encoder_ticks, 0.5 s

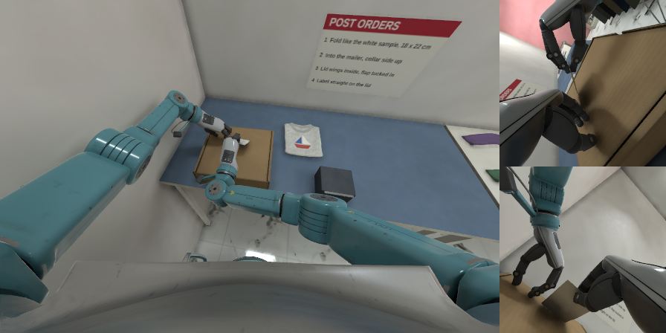R joints 43 -11 -86 59 -56 -87 107, 543 62 149, 83 -15 -53, 51 -16 84, 0, tips 14 41 124, 17 51 125, 4 51 125. L joints 65 8 -34 24 78 -67 -112, 632 134 96, 36 -10 -93, 14 99 -5, 26, tips 15 -26 125, 21 -67 126, 4 -67 125. Torso joints 376. Base. Camera 116 1 620, 56 1 -83, 1 -100 0
2542,1926,1075,2714,1410,1056,3266,0,14,41,124,17,51,125,4,51,125,2783,2140,1664,2325,2939,1282,768,26,15,-26,125,21,-67,126,4,-67,125,376,0,0,2048

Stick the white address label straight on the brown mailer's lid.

2547,1926,1077,2711,1408,1059,3267,0,17,59,116,20,36,118,5,47,123,2787,2133,1665,2302,2940,1286,754,27,18,-26,125,21,-70,126,4,-67,125,376,0,0,2048
